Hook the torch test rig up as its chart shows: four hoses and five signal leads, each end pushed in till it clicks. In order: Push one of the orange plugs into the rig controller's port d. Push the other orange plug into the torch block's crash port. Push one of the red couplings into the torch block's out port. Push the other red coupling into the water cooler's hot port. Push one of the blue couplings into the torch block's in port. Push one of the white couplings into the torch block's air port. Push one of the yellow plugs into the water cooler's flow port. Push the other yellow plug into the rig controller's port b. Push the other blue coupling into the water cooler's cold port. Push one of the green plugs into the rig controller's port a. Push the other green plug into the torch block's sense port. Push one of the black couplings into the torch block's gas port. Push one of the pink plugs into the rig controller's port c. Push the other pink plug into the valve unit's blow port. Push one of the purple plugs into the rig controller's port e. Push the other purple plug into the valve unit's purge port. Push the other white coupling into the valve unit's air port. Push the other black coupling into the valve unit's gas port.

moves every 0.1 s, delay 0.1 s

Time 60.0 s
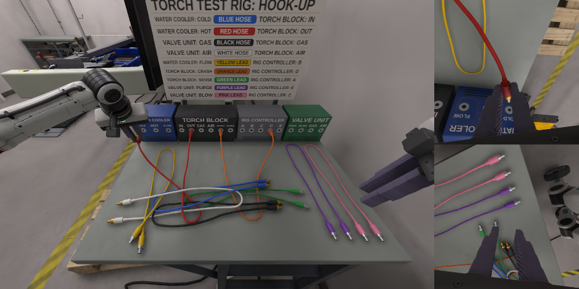C541 R581580296483598510448500414027e635535231 L425595367488590542404500472014e388544279 E498541

L511520535501522500500
L505518532501511500500
L501515528501504500500
L500512522501502500500
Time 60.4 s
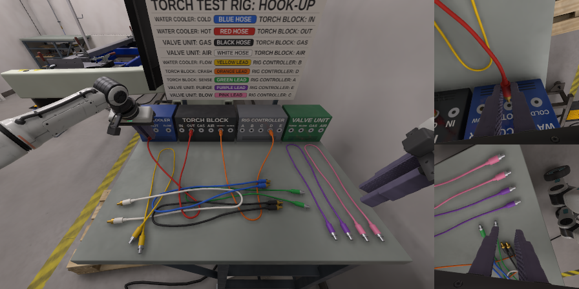C541 R581580296483598510448500414027e635535231 L428603381501590544400501500014e394548284 E498541

L500507513
hold
hold
hold
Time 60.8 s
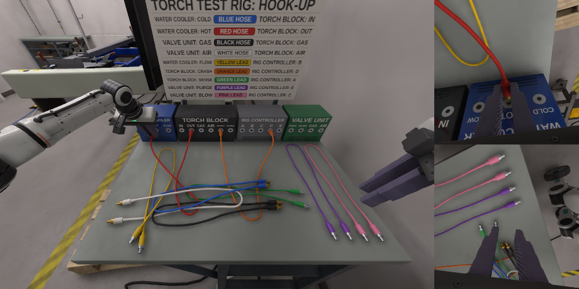C541 R581580296483598510448500414027e635535231 L429605386501589545400501501014e399549287 E498541

hold
hold
hold
hold
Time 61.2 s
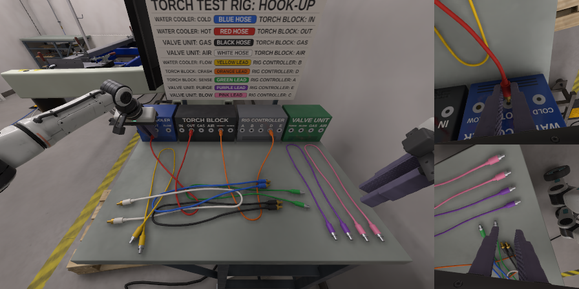C541 R581580296483598510448500414027e635535231 L429606386501589545400501501014e399549287 E498541

hold
hold
hold
hold
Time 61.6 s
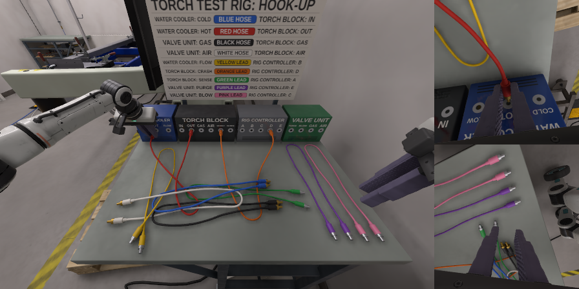C541 R581580296483598510448500414027e635535231 L429606386501589545400501501014e399549287 E498541

hold
hold
L501500502
L501500504
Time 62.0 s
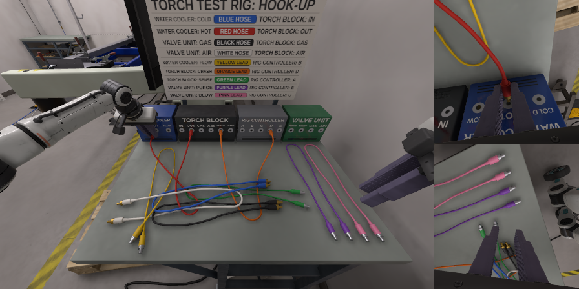C541 R581580296483598510448500414027e635535231 L429606386501589545400501501014e399549287 E498541

L501500505
L500500506
L500500506501500501500
L500500506
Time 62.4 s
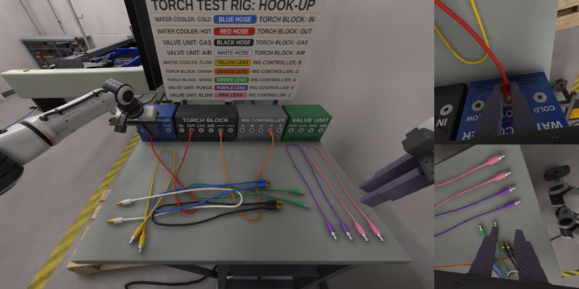C541 R581580296483598510448500414027e635535231 L429606389501589545400500501014e402549288 E498541

L500501507
L500501508
L500501509
L500501508
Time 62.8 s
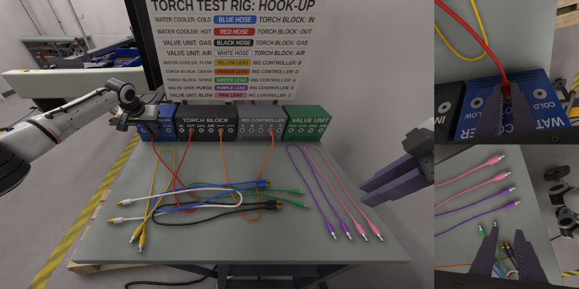C541 R581580296483598511448500414027e635535231 L429606390500590544400500501014e404549290 E498541

L500501510
L500501512
L500501514
L500501513
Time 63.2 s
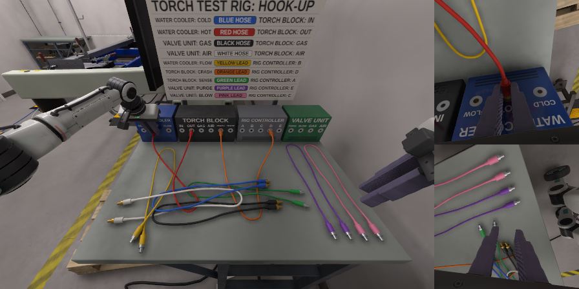C541 R581580296483598511448500414027e635535231 L429606392500590543400500501014e407548292 E498541

L500501514
L500501516
L500503502500500500500
hold
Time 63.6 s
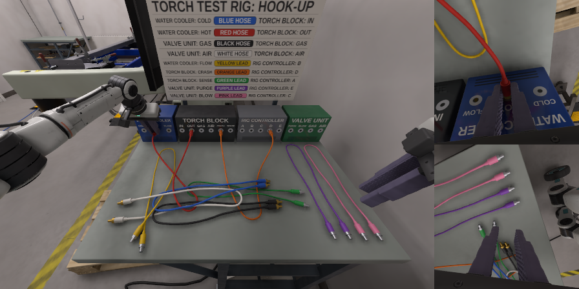C541 R581580296483598511448500414027e635535231 L429605392500591541400500501014e409547292 E498541

hold
hold
hold
hold
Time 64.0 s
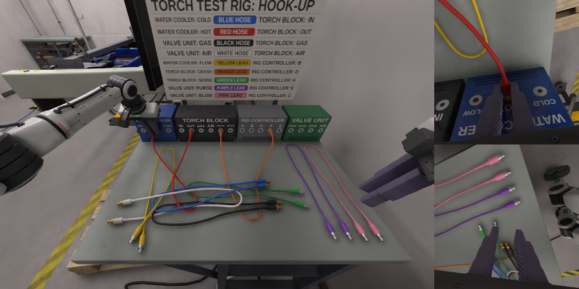C541 R581580296483598511448500414027e635535231 L429605392500591542400500500014e408548292 E498541

L500503501
L500503499
L500503498
hold
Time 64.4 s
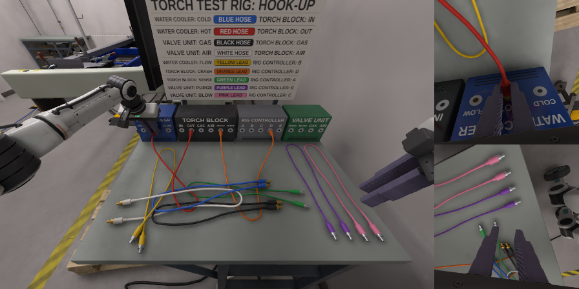C541 R581580296483598510448500414027e635535231 L429605391500591543400500501014e407548291 E498541

hold
hold
hold
hold
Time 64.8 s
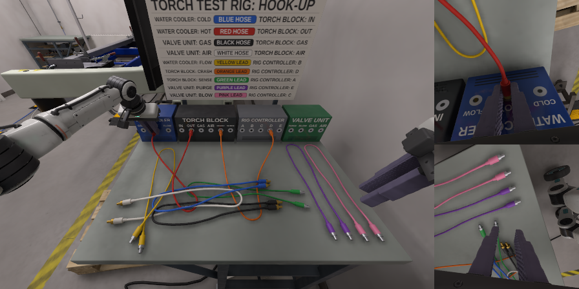C541 R581580296483598510448500414027e635535231 L429605391500590543400500501014e407548291 E498541

hold
hold
hold
hold
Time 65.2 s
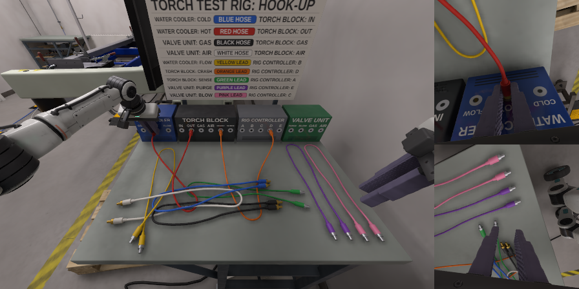C541 R581580296483598510448500414027e635535231 L429605391500590543400500501014e407548291 E498541

hold
hold
hold
hold
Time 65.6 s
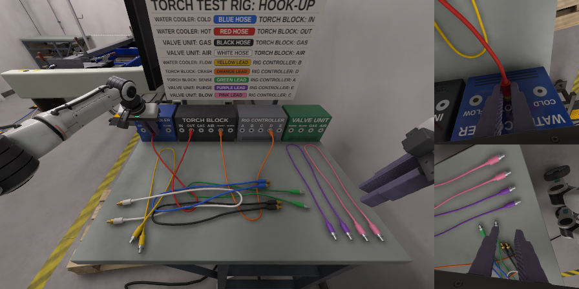C541 R581580296483598510448500414027e635535231 L429605391500590543400500501014e407548291 E498541

hold
hold
hold
hold
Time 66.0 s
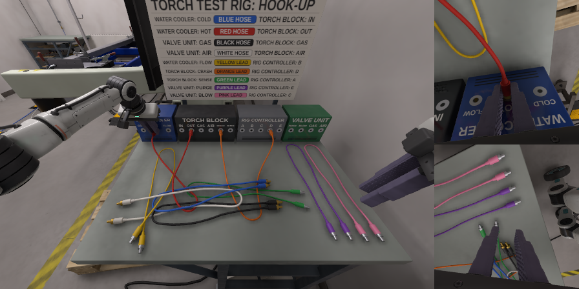C541 R581580296483598510448500414027e635535231 L429605391500590543400500501014e407548291 E498541

hold
hold
hold
hold
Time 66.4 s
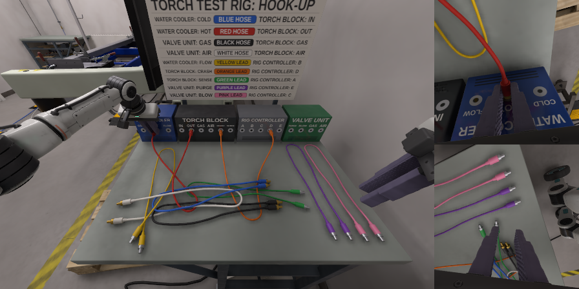C541 R581580296483598510448500414027e635535231 L429605391500590543400500501014e407548291 E498541

hold
hold
hold
hold
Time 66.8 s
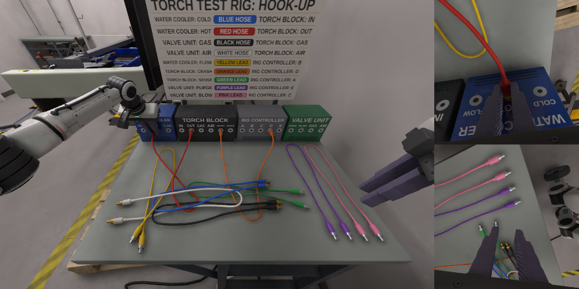C541 R581580296483598510448500414027e635535231 L429605391500590543400500501014e407548291 E498541

hold
hold
hold
hold
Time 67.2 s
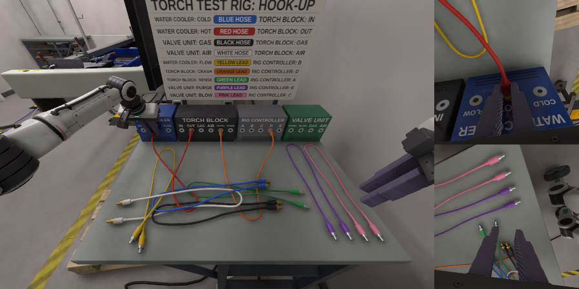C541 R581580296483598510448500414027e635535231 L429605391500590543400500501014e407548291 E498541

hold
hold
hold
hold
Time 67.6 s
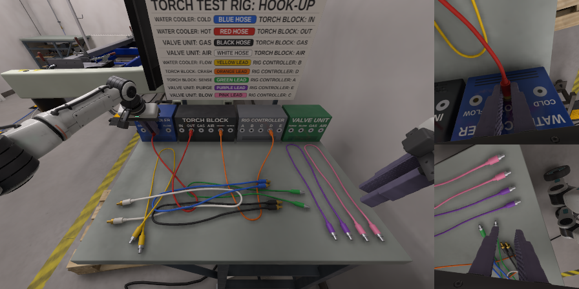C541 R581580296483598510448500414027e635535231 L429605391500590543400500501014e407548291 E498541

hold
hold
hold
hold
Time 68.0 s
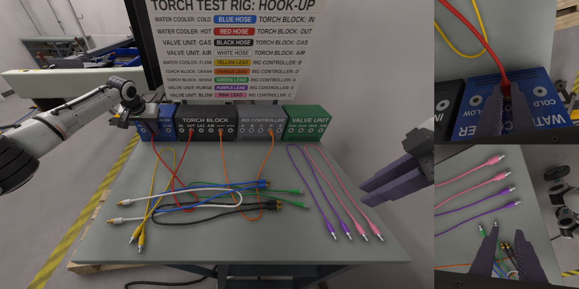C541 R581580296483598510448500414027e635535231 L429605391500590543400500501014e407548291 E498541

hold
hold
hold
hold
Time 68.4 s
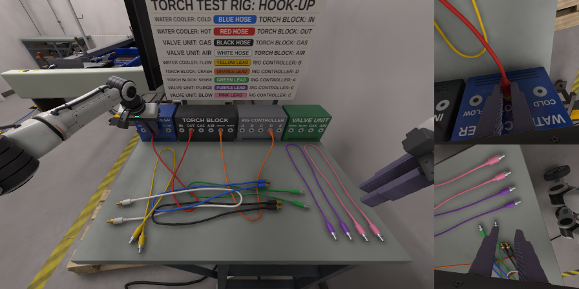C541 R581580296483598510448500414027e635535231 L429605391500590543400500501014e407548291 E498541

hold
hold
hold
hold
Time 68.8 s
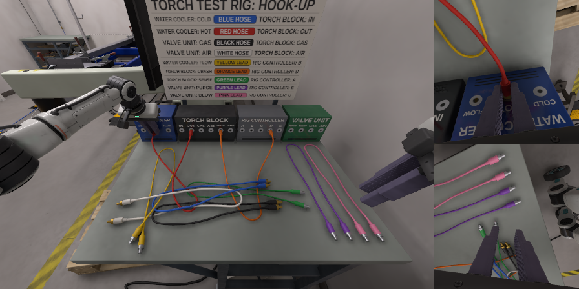C541 R581580296483598510448500414027e635535231 L429605391500590543400500501014e407548291 E498541

hold
hold
hold
hold
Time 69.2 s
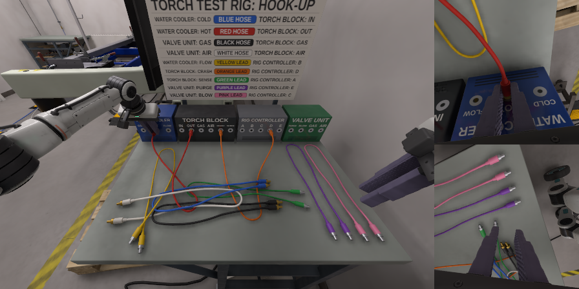C541 R581580296483598510448500414027e635535231 L429605391500590543400500501014e407548291 E498541

hold
hold
hold
hold
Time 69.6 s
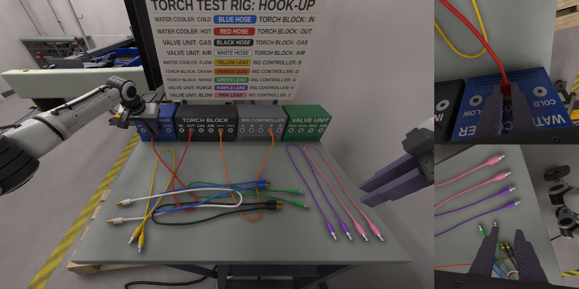C541 R581580296483598510448500414027e635535231 L429605391500590543400500501014e407548291 E498541

hold
hold
hold
hold
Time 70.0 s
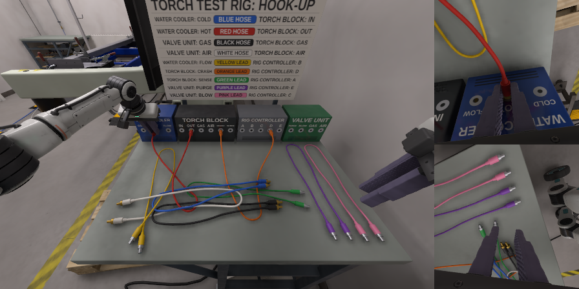C541 R581580296483598510448500414027e635535231 L429605391500590543400500501014e407548291 E498541

hold
hold
hold
hold
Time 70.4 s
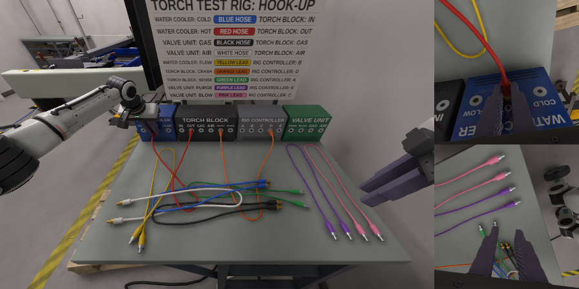C541 R581580296483598510448500414027e635535231 L429605391500590543400500501014e407548291 E498541

hold
hold
hold
hold
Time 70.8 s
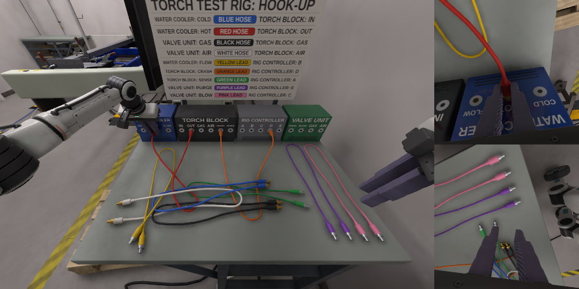C541 R581580296483598510448500414027e635535231 L429605391500590543400500501014e407548291 E498541

hold
hold
hold
hold
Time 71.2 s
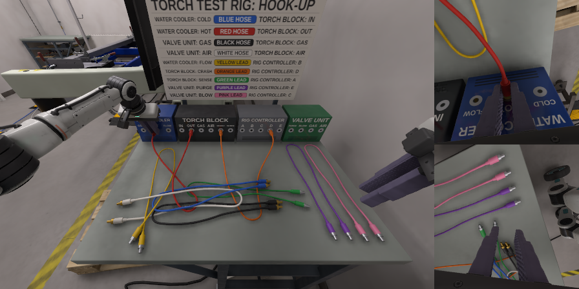C541 R581580296483598510448500414027e635535231 L429605391500590543400500501014e407548291 E498541

hold
hold
hold
hold
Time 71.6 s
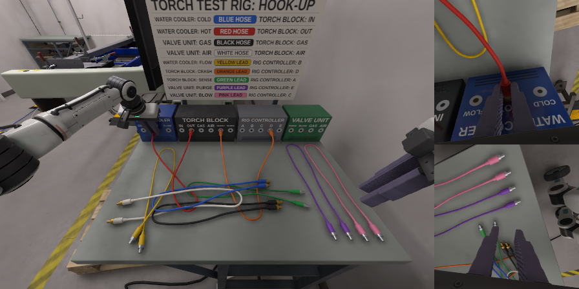C541 R581580296483598510448500414027e635535231 L429605391500590543400500501014e407548291 E498541

hold
hold
hold
hold
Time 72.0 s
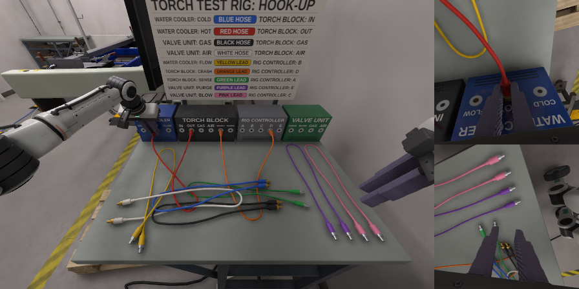C541 R581580296483598510448500414027e635535231 L429605391500590543400500501014e407548291 E498541

hold
hold
hold
hold
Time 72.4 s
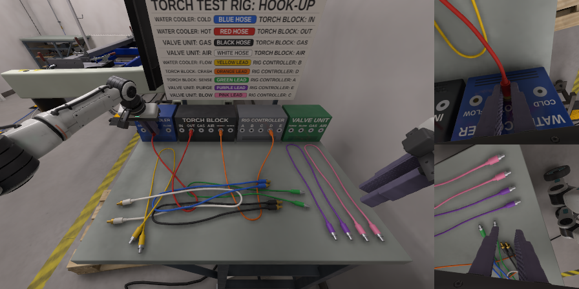C541 R581580296483598510448500414027e635535231 L429605391500590543400500501014e407548291 E498541

hold
hold
hold
hold
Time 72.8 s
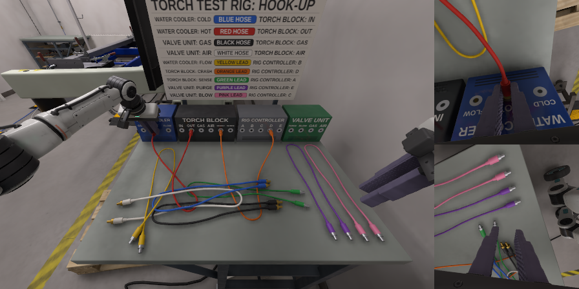C541 R581580296483598510448500414027e635535231 L429605391500590543400500501014e407548291 E498541

hold
hold
hold
hold
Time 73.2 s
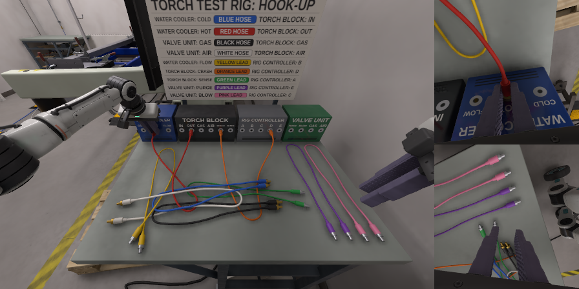C541 R581580296483598510448500414027e635535231 L429605391500590543400500501014e407548291 E498541

hold
hold
hold
hold
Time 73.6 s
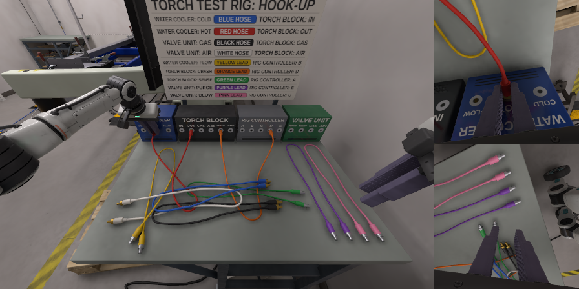C541 R581580296483598510448500414027e635535231 L429605391500590543400500501014e407548291 E498541

hold
hold
hold
hold
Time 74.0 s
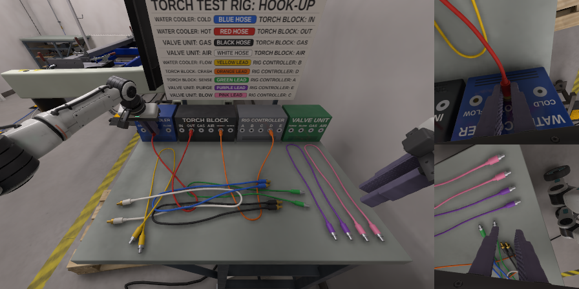C541 R581580296483598510448500414027e635535231 L429605391500590543400500501014e407548291 E498541

hold
hold
hold
hold
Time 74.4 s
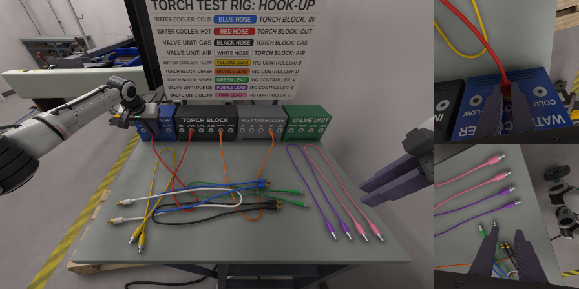C541 R581580296483598510448500414027e635535231 L429605391500590543400500501014e407548291 E498541

hold
hold
hold
hold
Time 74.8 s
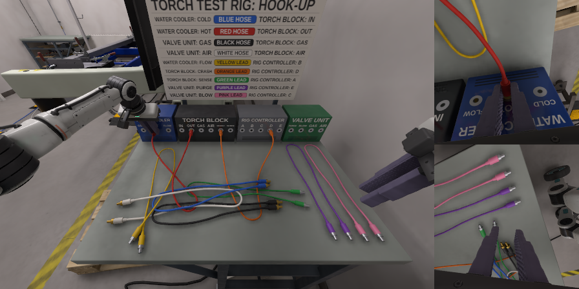C541 R581580296483598510448500414027e635535231 L429605391500590543400500501014e407548291 E498541

hold
hold
hold
hold
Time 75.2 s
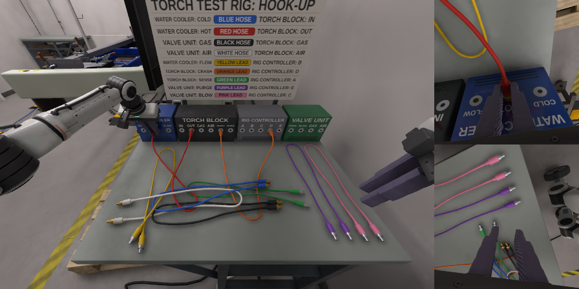C541 R581580296483598510448500414027e635535231 L429605391500590543400500501014e407548291 E498541

hold
hold
hold
hold
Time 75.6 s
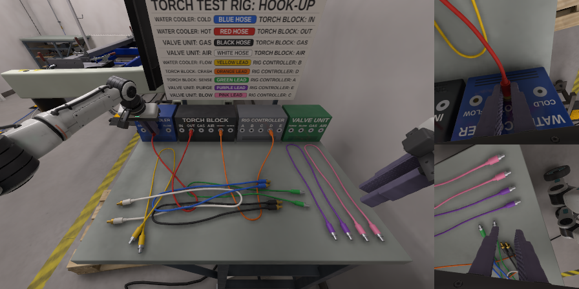C541 R581580296483598510448500414027e635535231 L429605391500590543400500501014e407548291 E498541

hold
hold
hold
hold
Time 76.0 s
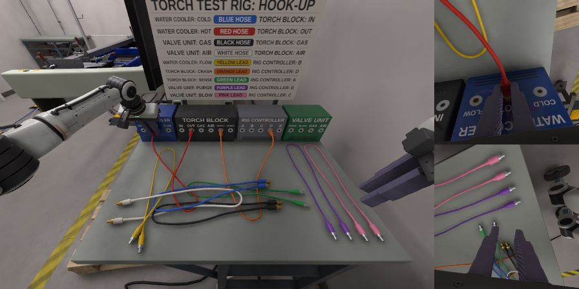C541 R581580296483598510448500414027e635535231 L429605391500590543400500501014e407548291 E498541

hold
hold
hold
hold
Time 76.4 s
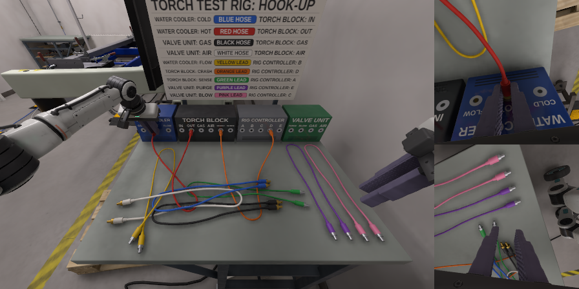C541 R581580296483598510448500414027e635535231 L429605391500590543400500501014e407548291 E498541

hold
hold
hold
hold
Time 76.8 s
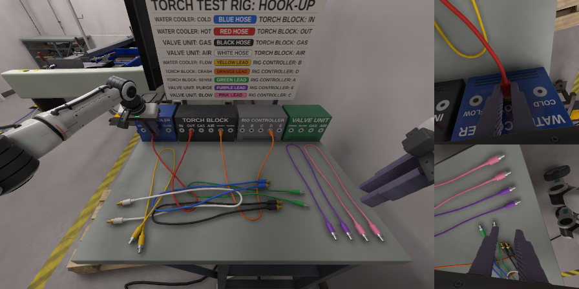C541 R581580296483598510448500414027e635535231 L429605391500590543400500501014e407548291 E498541

hold
hold
hold
hold
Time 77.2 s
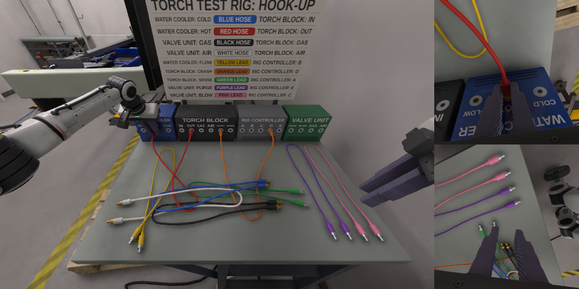C541 R581580296483598510448500414027e635535231 L429605391500590543400500501014e407548291 E498541

hold
hold
hold
hold
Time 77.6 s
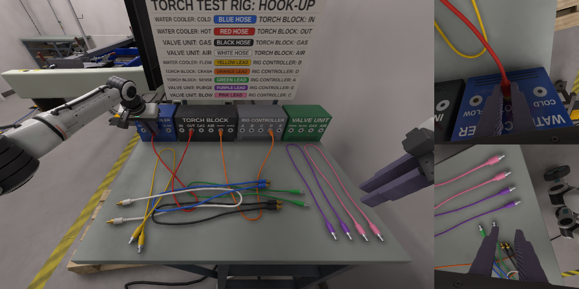C541 R581580296483598510448500414027e635535231 L429605391500590543400500501014e407548291 E498541

hold
hold
hold
hold
